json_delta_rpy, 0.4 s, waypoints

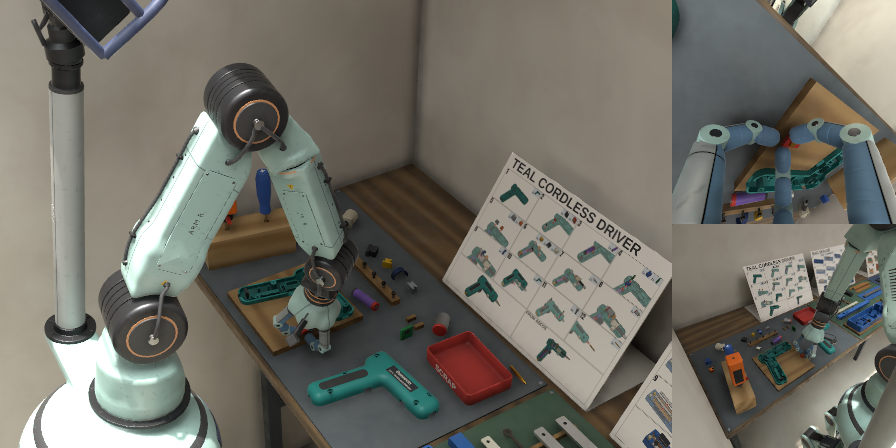R 282 51 22, -3 36 -93, -7 93 36, 15, tips 0 -14 131, 15 7 132, -15 7 132. Base. Camera -339 -1124 1263, 41 69 -59, 86 -51 0

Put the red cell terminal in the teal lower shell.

{"arm": {"position": {"x": -2.0, "y": 0.1, "z": 9.2}, "rotation": {"roll": -16.2, "pitch": -0.9, "yaw": -1.9}, "grip": 0.00, "thumb": {"thumb_x": 0.0, "thumb_y": -0.8, "thumb_z": 0.3}, "index": {"index_x": -3.9, "index_y": -0.9, "index_z": -1.7}, "middle": {"middle_x": 3.9, "middle_y": -1.2, "middle_z": -1.7}}, "base": {"forward": -0.1, "left": 0.0, "turn_left": 0.0}}
